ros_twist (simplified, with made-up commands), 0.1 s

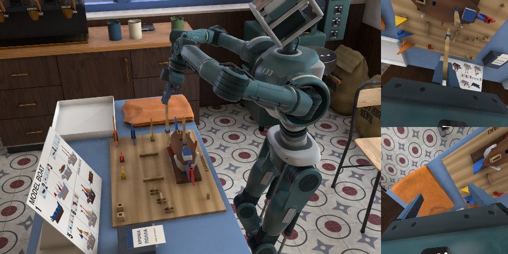R 400 -302 1115, 1 1 -100, 26 97 1, 110. L 493 25 1191, 37 1 -93, -4 100 -1, 9. Base. Camera 591 1295 1809, -13 -86 -50, -99 16 -1

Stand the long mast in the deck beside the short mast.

right_twist: {linear: {x: 0.000, y: 0.000, z: 0.000}, angular: {x: 0.00, y: 0.00, z: 0.00}}
right_gripper: {position: 0.110}
left_twist: {linear: {x: -0.134, y: -0.176, z: 0.045}, angular: {x: 0.00, y: 0.00, z: 0.00}}
left_gripper: {position: 0.000}
cmd_vel: {linear: {x: 0.000, y: 0.000}, angular: {z: 0.00}}
